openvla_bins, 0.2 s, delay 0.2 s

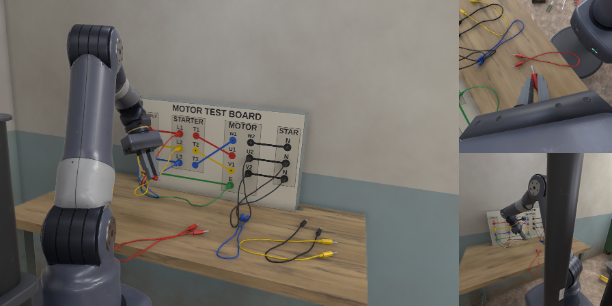R -222 60 1066, 34 94 -9, -64 16 -75, 12. Base. Camera 503, 5 -97 -25

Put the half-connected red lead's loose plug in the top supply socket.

121 117 135 129 99 120 0 128 128 128
